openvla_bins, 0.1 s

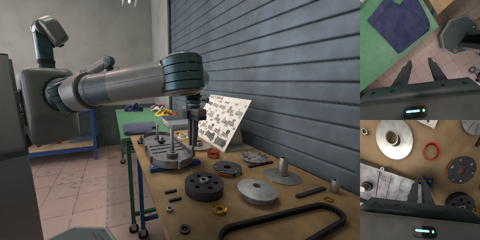R 60 107 849, 1 98 22, 54 18 -83, 11. L -508 -168 1362, 1 98 21, -17 21 -96, 56. Base. Camera 1188, -1 -98 -21

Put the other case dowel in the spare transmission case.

128 130 128 128 128 128 0 128 128 128 128 128 128 111 128 128 128
